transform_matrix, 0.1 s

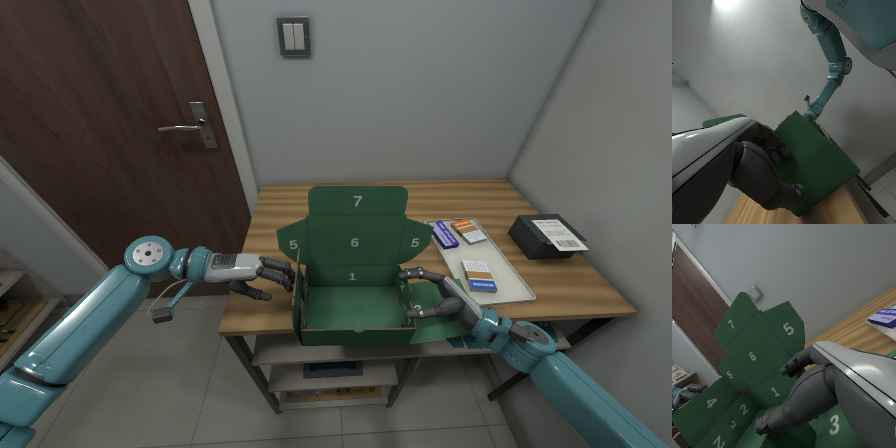R 455 -168 80, 3 100 -7, 99 -2 11, 71, tips 18 7 127, 21 90 127, 7 96 125. L 460 104 106, 4 -56 -83, -5 83 -56, 44, tips 15 -17 124, 22 -76 125, 4 -77 125. Base. Head -2 42. Camera 166 -3 550, 74 -3 -67, -4 -100 0
right matrix: -0.112 0.993 0.025 0.455 0.073 -0.017 0.997 -0.168 0.991 0.113 -0.071 0.080; gripper: 0.071; thumb: 0.018 0.007 0.127; index: 0.021 0.090 0.127; middle: 0.007 0.096 0.125
left matrix: -0.998 -0.050 0.039 0.460 -0.063 0.828 -0.557 0.104 -0.004 -0.558 -0.830 0.106; gripper: 0.044; thumb: 0.015 -0.017 0.124; index: 0.022 -0.076 0.125; middle: 0.004 -0.077 0.125
base: 0.000 0.000 0.000
head: -0.039 0.737

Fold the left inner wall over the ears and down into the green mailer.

right matrix: -0.103 0.994 0.025 0.456 0.074 -0.018 0.997 -0.167 0.992 0.105 -0.072 0.076; gripper: 0.066; thumb: 0.016 0.010 0.126; index: 0.021 0.088 0.127; middle: 0.004 0.093 0.125
left matrix: -0.998 -0.051 0.038 0.461 -0.063 0.829 -0.556 0.104 -0.003 -0.558 -0.830 0.105; middle: 0.004 -0.078 0.125
